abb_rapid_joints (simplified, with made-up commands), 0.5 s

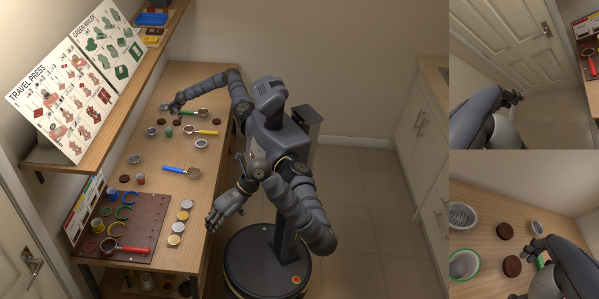R joints 76 107 -102 88 53 -54 73, 265 -767 100, -14 -4 -99, 27 -96 0, 60, tips 15 9 124, 24 84 126, 6 84 125, -10 40 66, -22 39 59. L joints 111 73 -59 112 92 -106 39, 420 351 485, 0 0 -100, -100 0 0, 96, tips 15 12 123, 21 -106 124, 4 -106 125, -13 -107 122, -28 -104 102. Torso joints 692. Base. Camera 710 1037 1440, -29 -69 -66, -92 40 -1
T_ROB_R: MoveAbsJ [75.5,107.1,-102.0,88.2,53.0,-54.4,73.2], v10, fine, tool0;
T_ROB_R: g_MoveTo 60.0;
T_ROB_R: Set_thumb [15.0,9.0,124.4];
T_ROB_R: Set_index [23.8,83.9,125.6];
T_ROB_R: Set_middle [6.2,84.1,125.3];
T_ROB_R: Set_ring [-9.9,40.3,65.8];
T_ROB_R: Set_little [-21.5,39.3,59.0];
T_ROB_L: MoveAbsJ [111.2,72.9,-59.2,112.4,91.7,-106.2,38.5], v10, fine, tool0;
T_ROB_L: g_MoveTo 96.0;
T_ROB_L: Set_thumb [15.1,12.0,123.1];
T_ROB_L: Set_index [21.1,-105.7,124.2];
T_ROB_L: Set_middle [4.0,-106.2,125.3];
T_ROB_L: Set_ring [-12.5,-106.9,121.5];
T_ROB_L: Set_little [-28.1,-104.4,102.2];
Set_torso [692.0];
Set_base [0.0,0.0,0.0];

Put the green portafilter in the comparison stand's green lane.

T_ROB_R: MoveAbsJ [78.8,106.2,-106.8,71.8,60.5,-58.6,86.0], v300, fine, tool0;
T_ROB_R: g_MoveTo 60.1;
T_ROB_R: Set_thumb [15.0,8.7,124.4];
T_ROB_R: Set_index [23.7,83.9,125.5];
T_ROB_R: Set_middle [6.1,84.3,125.4];
T_ROB_R: Set_ring [-9.9,40.3,65.9];
T_ROB_R: Set_little [-21.3,39.3,59.1];
